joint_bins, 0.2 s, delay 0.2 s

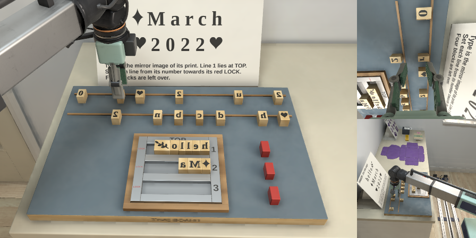R joints -64 91 156 156 0 -91 63, 392 690 85, 0 0 -100, -1 100 0, 40. Torso joints 606. Camera 551 103 584, -3 70 -72, 100 4 -1

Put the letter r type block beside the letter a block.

128 128 128 128 128 128 128 107 128
